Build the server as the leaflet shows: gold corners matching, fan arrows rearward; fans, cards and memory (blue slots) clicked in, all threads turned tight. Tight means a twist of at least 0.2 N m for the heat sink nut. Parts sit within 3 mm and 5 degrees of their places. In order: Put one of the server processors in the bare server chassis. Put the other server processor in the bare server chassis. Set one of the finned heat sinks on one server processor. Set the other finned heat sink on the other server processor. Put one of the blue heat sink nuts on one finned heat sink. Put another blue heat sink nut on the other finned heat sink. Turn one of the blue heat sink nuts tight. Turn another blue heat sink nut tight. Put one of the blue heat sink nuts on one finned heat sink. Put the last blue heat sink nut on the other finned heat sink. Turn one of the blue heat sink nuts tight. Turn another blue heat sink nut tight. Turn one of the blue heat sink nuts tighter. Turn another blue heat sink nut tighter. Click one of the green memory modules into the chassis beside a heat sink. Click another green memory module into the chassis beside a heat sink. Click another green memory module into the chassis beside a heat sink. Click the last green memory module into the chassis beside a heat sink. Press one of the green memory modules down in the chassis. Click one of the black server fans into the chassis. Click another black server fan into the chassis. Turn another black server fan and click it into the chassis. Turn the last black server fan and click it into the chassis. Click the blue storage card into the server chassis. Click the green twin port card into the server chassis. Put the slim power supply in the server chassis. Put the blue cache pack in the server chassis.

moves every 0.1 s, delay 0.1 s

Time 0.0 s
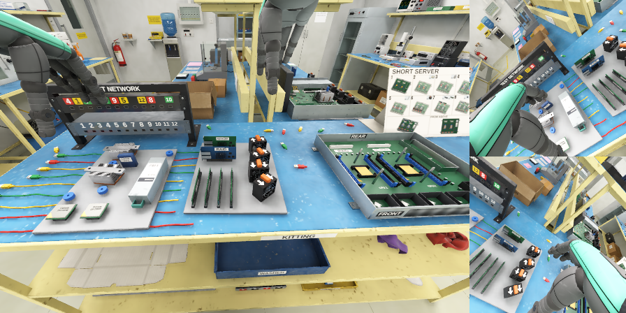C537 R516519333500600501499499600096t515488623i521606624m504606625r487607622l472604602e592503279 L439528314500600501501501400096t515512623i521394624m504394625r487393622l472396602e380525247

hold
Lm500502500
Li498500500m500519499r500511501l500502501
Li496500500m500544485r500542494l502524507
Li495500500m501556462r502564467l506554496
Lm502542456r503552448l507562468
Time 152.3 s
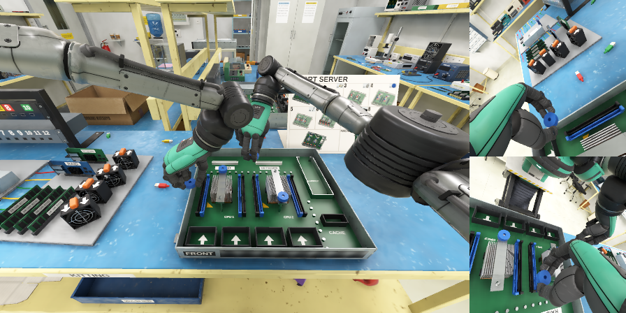C537 R515574348498600501450500414019t515528624i524561625m507562625r490543556l478542551e554534296 L476575321500600501600500501019t514471624i524437625m506437625r490457556l478459551e429500283

B500471500
B500476499
B500481500
B500487500
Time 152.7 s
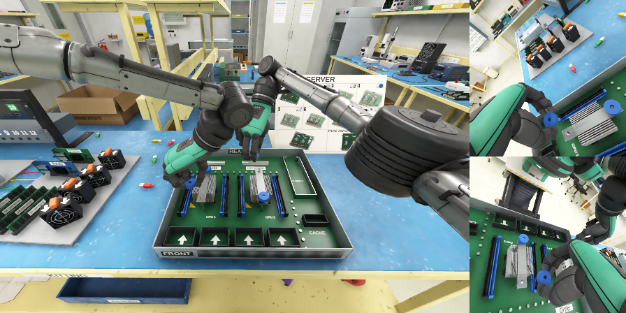C537 R515574348498600501450500414019t515528624i524561625m507562625r490543556l478542551e555534296 L476575321500600501600500501019t514471624i524437625m506437625r490457556l478459551e430500283

B500492500
hold
hold
R499501499 L499501500
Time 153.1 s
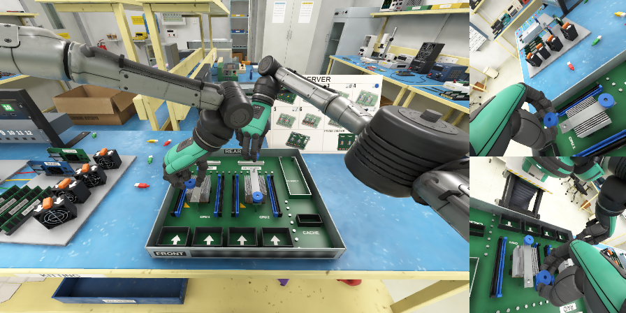C537 R515574348498600501450500414019t515528624i524561625m507562625r490543556l478542551e556534296 L476575321500600501600500501019t514471624i524437625m506437625r490457556l478459551e432500283

R501510499 L501508499502500500500
R503519499500501499500 L504516499504500500500
R503521499 L505518498504500501500
R502516498500501499500 L504515499504500501500t503487497
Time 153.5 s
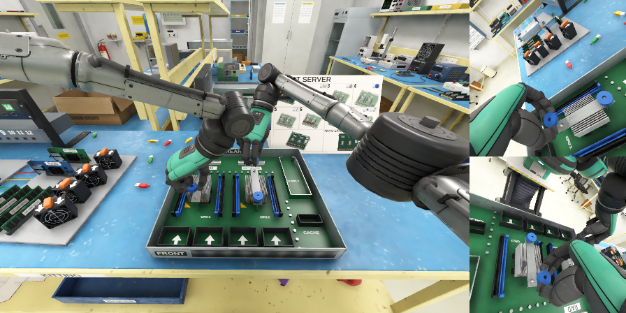C537 R516580348499600501449500414019t515528624i524561625m507562625r490543556l478542551e558536296 L477579321500600504600500501019t514471624i524437625m506437625r490457556l478459551e432501284

R501509499 L502508499
hold
hold
hold
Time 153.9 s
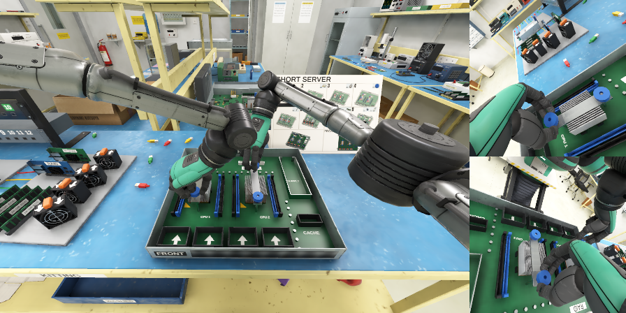C537 R516583348500600501448501414019t515528624i524561625m507562625r490543556l478542551e559538296 L478582321499600507600501501019t515471624i524437625m506437624r490457556l478459551e434503285

R500501499 L499502500499501498500
R500504499500500499500 L498505500499502497500
R500506499 L498507500
R500506499 L498508500
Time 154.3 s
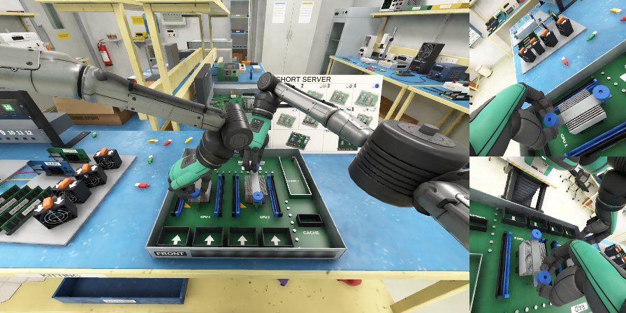C537 R516584347501600501448501414019t515528624i524561625m507562625r490543556l478542551e560539296 L477584321502600506600498499019t515471624i524437625m506437624r490457556l478459551e432503285

R500505500 L499507500
R500504500 L500506499500500500500t501485495
Rt502514496i499495498m499492497 Lt501482495i499509497
Lt502481494i498510497m500504499
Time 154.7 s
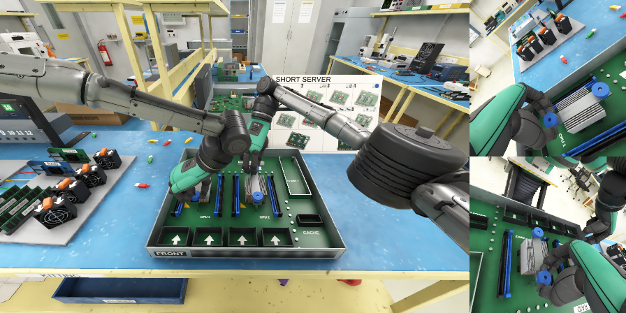C537 R516586347501600501448501414019t515528624i524561625m507562625r490543556l478542551e559540296 L477586321502600506600498499019t515471624i523437625m506438624r490457556l478459551e432504286

Rt502516496i499494498m499491497 L499502500t502480494i498511497m500505499
Rt502518495m500491496
R500501500500502500500t502519494i499493497 L499501500499502500500
R500500499500511500500 L499500500497511500500
R500499499500523500500 L499500500495523501500e494493495
R500499499501539500500e556508491 L499500499497540502500
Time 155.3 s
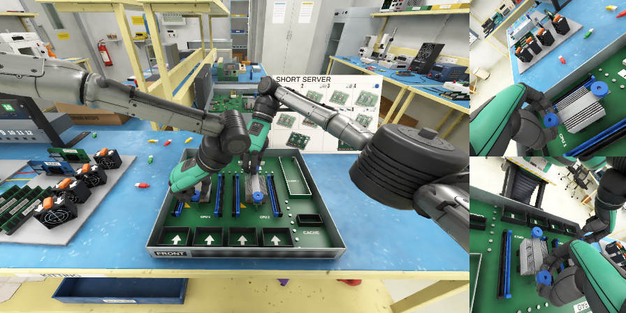C537 R517586348501600501443501418018t515528624i524560624m506561625r490543556l478542551e562540296 L477586321502600504600498493018t514471624i523438625m506438624r490457556l478459551e432504286

R499499498501553500500 L500500498499553501500
R499499498500560501500e568506477 L499500498501560500500
R499499499500561501500 L499500498501561500500
R499499499500558501500 L499499498501558500500e453501474
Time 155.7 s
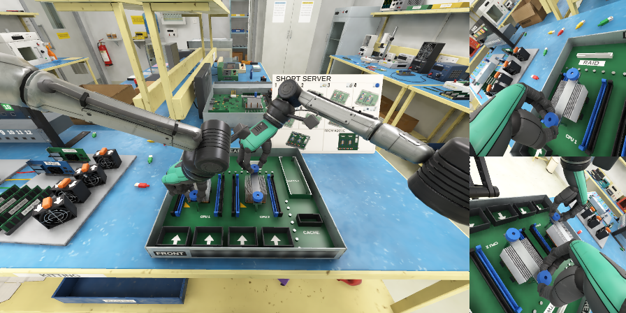C537 R516586348502600501404502471018t514528624i524560624m506562625r490543556l478542551e586543290 L477585320502600501574499432018t515471624i523437625m506438625r490457556l478459551e421500280

R499499499501555501500 L499499498501555500500e449516474
R499499499501552501500 L499499499501552500500
R500499499501550501500t504518495i498494498m499489495 L499499501501550500500
R500499499501548501500 L500498502501548500500
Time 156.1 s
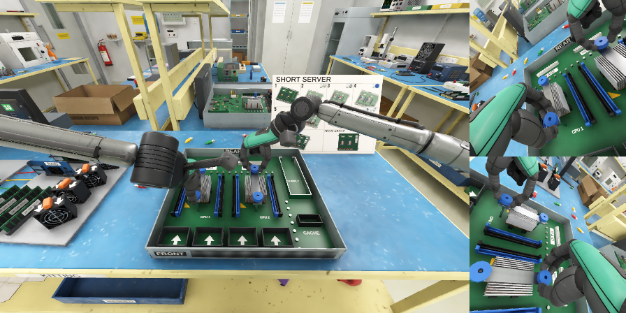C537 R516586348502600501412501547018t514528624i524560624m506562625r490543556l478542551e601540282 L477586321501600500504500400018t515470624i523436626m506438625r490457556l478459551e402506270

R501499499501544501500 L500498501501544499500
R501499499500541501500 L500498501501540499500e485509486
R500500499500539500500i499491497 L501498501502538499500t500482494i498513496e489512492
R500500499501538500500 L501498501502537499500e490524498
